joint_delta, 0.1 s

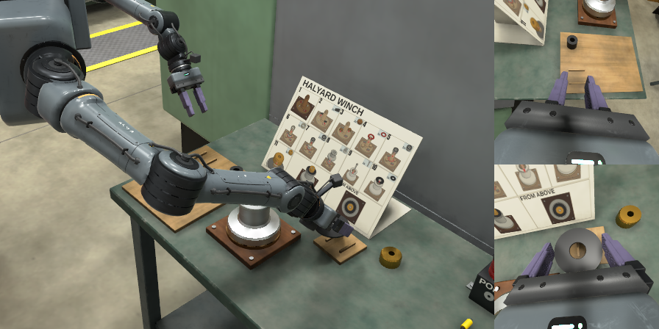R joints 74 59 -102 84 -18 -4 -94, 651 -347 86, 64 29 -71, 42 -91 1, 91. L joints 60 69 -80 127 -38 -2 -116, 405 137 157, 22 -68 -70, -95 -31 0, 34. Torso joints 488. Base. Camera 121 -1312 1050, 24 77 -60, 96 -27 3

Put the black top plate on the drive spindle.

R556559472593475531470490 L500500500500499500501500 B500500500
